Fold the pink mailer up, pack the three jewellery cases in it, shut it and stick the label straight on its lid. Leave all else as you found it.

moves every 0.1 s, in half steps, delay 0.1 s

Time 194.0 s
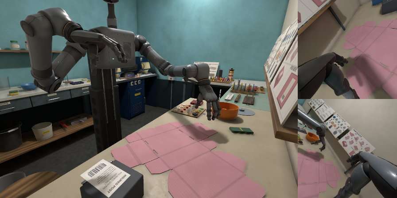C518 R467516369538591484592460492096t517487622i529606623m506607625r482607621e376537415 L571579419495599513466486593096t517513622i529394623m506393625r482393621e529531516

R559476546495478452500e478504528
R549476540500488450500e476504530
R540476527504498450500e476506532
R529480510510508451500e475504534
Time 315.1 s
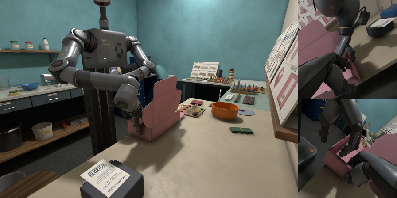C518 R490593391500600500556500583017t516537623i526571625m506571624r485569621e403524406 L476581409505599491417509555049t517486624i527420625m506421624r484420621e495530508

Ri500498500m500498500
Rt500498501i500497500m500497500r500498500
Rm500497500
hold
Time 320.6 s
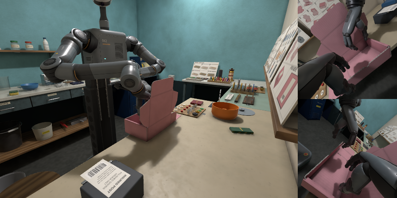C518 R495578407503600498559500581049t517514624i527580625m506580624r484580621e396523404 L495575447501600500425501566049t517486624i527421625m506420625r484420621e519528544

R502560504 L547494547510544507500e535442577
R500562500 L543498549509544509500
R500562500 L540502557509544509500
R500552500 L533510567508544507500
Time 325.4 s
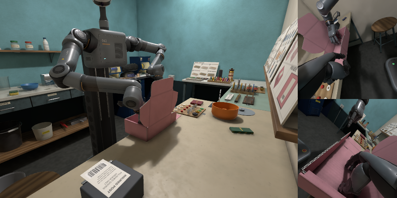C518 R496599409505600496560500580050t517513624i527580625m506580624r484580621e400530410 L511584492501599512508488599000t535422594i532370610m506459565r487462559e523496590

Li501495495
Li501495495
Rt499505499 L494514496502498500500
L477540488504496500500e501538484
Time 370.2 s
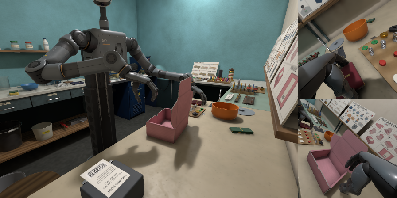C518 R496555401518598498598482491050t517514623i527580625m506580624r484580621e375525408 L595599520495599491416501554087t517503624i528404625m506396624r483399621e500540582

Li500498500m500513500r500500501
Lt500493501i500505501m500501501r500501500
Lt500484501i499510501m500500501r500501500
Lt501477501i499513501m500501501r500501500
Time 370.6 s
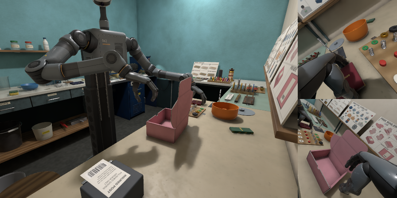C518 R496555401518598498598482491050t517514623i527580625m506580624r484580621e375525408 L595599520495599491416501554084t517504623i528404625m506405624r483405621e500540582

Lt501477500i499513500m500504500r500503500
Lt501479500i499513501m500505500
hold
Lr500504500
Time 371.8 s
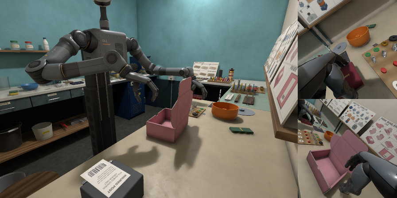C518 R496555401517598498598482491050t517514623i527580625m506580624r484580621e375525408 L595584521495599491416500554080t516501623i528405625m506404624r483405621e501537586

L444426502498520500500
L420448502496528498500
L406464501496534498500
L400470503498536498500
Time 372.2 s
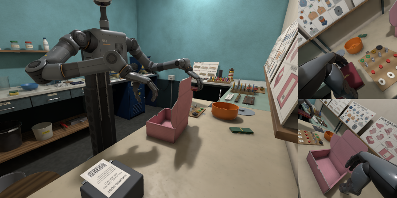C518 R496555401517598498598482491050t517514623i527580625m506580624r484580621e375525408 L583568521495599491425502566080t516501623i528405625m506404624r483405621e497534596

L400472503498538500500
L408476501496536500500
L442486500498522500500
hold
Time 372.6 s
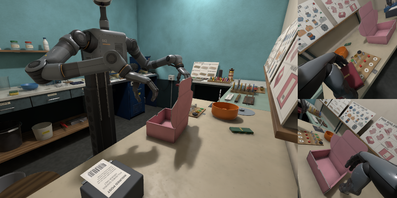C518 R496555401518598498598482491050t517514623i527580625m506580624r484580621e375525408 L561562521495599490445505583080t516501623i528405625m506404624r483405621e487531606

hold
hold
hold
hold
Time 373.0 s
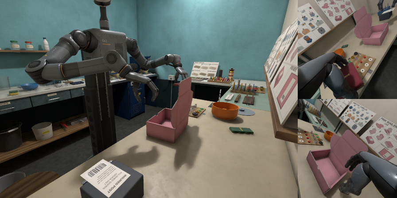C518 R496555401517598498598482491050t517514623i527580625m506580624r484580621e375525408 L559561521494599490448505585080t516501623i528405625m506404624r483405621e486530607

Lt502479501r500505501 B504500496
B516500487
B531499473
L507504490 B544498462
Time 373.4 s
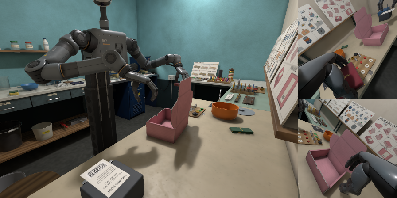C518 R495554399518598497598482490050t517514623i527580625m506580624r484580621e376525407 L560561518494599490449506586080t517501623i528405625m506405624r483405621e490530604

R507510488 Lr500503500 B550498458
B548498461
R496498500 B540499468
B527499479
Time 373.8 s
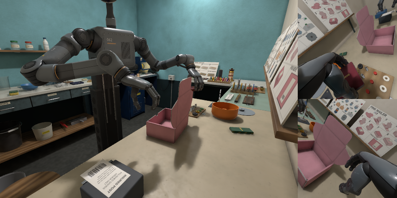C518 R497556374517599496596483478050t517514623i527580625m506580624r484580621e377525399 L576562485492599492460505591080t517501624i528405625m506405624r483405621e515531581

R493492510
R497494510 L495496510
hold
hold
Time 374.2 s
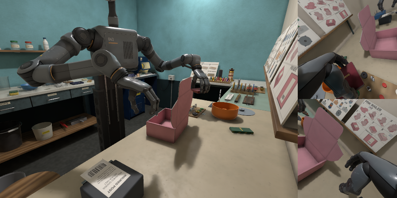C518 R496556368517598495595482474050t517514623i527580625m506580624r484580621e378525396 L579561475492599492463505593080t517501624i528405625m506405624r483405621e522530573

hold
hold
hold
hold
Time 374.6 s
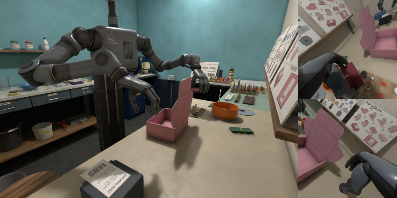C518 R496556368517598495595482475050t517514623i527580625m506580624r484580621e378525396 L579561475492599492463505593080t517501624i528405625m506405624r483405621e522530573

hold
hold
R472506478504518500500t500497500i500503500m500503500r500504500 L457504485500520500500
R441512456508538501500t500491500i501509500m500509500r499509500 L412506472502540498500
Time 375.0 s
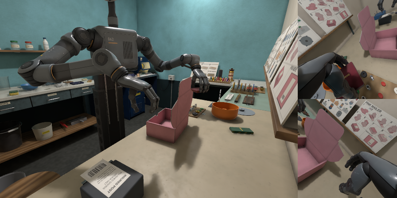C518 R496555368517598495595482475050t517514623i527580625m506580624r484580621e378525396 L578561476492599491463505593080t517501624i528405625m506405624r483405621e522530573

R427512451508544501500t500486500i501514500m500514500r499514500 L396506468502546496500
R427512451508544503500t500482500i501514500m500517500r498517500 L394506468500546498500
R431514451508544503500t500483499i501513500m500517500r499516500 L398508463500544500500
R435514449508544503500r499511500 L405510451502544500500
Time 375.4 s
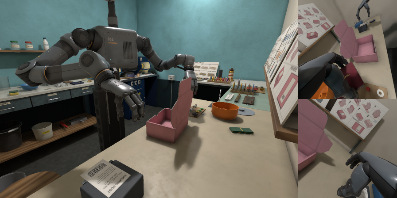C518 R481558358515599496583485446077t517500624i528593625m506594624r483594621e370526402 L557563469492600495495505600080t517501624i528405625m506405624r483405621e522530574

R433514449508544503500i501506499 L415514432502540500500
R431514449508544503500i500503499 L428516417502534500500e541526427
R431514449508544503500 L443516404502526502500e541532405
R431514449508544503500 L456516393502522502500e538530392
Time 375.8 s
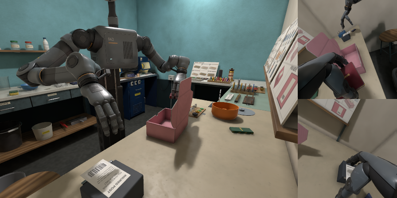C518 R466560347513599498560490421096t517489623i529602625m506605624r482605621e365528408 L538566455492600500525503597080t517501624i528405625m506405624r483405621e529532563

R433514449508544503500 L462516391502518500500e530526386
R433514449508544503500 L464518391502516500500
R431512451508544503500 L465522395502516502500
R435510455508540503500 L469530406500516500500
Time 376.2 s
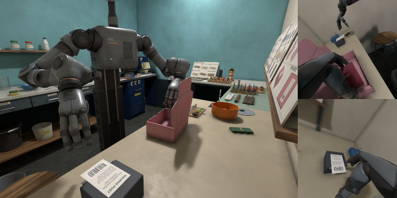C518 R451564336511599500530496405096t517489623i529602625m506605624r482605621e364530411 L529571432491600504540500592080t517501624i528405625m506405624r483405621e536538538

R460508473504524502500 L479548436500510500500
L490566467
L499574490498500500500t500479500i499513501r500504501
R504496502500500500500 L502572500
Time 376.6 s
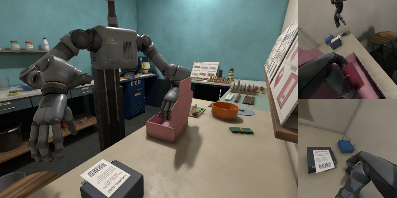C518 R441565330510599501511500401096t517489623i529602625m506605624r482605621e364531411 L524581417491599506547499588080t517501624i528405625m506405624r483405621e535540523

L500560502
R500500500 L500546500
L500536500i499513501r500503500
L500528500
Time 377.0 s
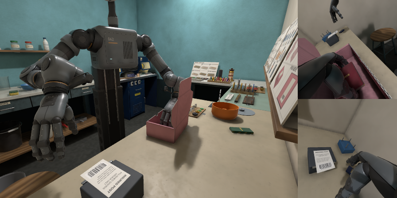C518 R442565330510599501510500401096t517489623i529602625m506605624r482605621e364531411 L524595417491599506547499588080t516501623i528405625m506404624r483405622e532543522

L500516500
hold
L502502502500500500500
hold
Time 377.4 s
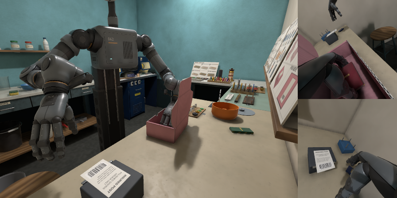C518 R442565330510599501511500401096t517489623i529602625m506605624r482605621e364531411 L524598417491599505547500588080t516501623i528405625m506404624r483405621e531543522

hold
R500500500
R502500498
hold
Lt502479501i499513501
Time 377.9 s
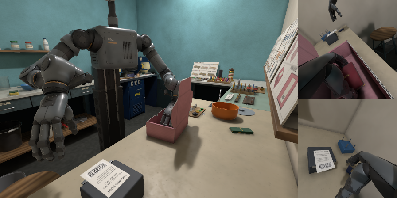C518 R442565330510599501511500401096t517489623i529602625m506605624r482605621e364531411 L524598417491599504547500588080t516501623i528405625m506404624r483404621e531543522

R502500500
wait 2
L500502500t501490501i500506501m500502500r500502500
Lt500500499i500501500m500501500r500500501
Lt500501500i500499500m500499500r500499500
Lt500501500i500498500m500498500r500498500
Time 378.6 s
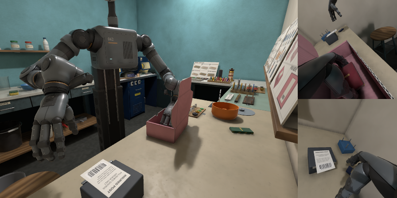C518 R442565330510599501511500401096t517489623i529602625m506605624r482605621e365531411 L524598417491599505547500588082t516503623i528404625m506404624r483404622e531543522

Lt500501500i500498500m500497500r500497500
Lt500502500i500497500m500496500r500497500
Lt500506499i500495500m500491500r499494500
Lt500505500m500491500r500496500
